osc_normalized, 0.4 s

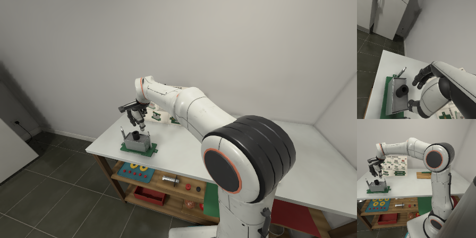R 594 353 177, 2 -2 -100, 76 65 0, 45, tips 21 33 176, 34 100 178, 8 100 177, -14 57 94, -31 56 82. Base. Camera 29 154 625, 81 -4 -59, -5 -100 0

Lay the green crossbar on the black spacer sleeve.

[0.162, -0.585, 0.020, -0.035, -0.031, -0.247, 0.33, 0.000, 0.000, 0.000, 0.000, 0.000, 0.000, 0.000, 0.000, 0.000, 0.000, 0.000, 0.000, -0.002, -0.007, 0.011, 0.000, 0.000, 0.000]
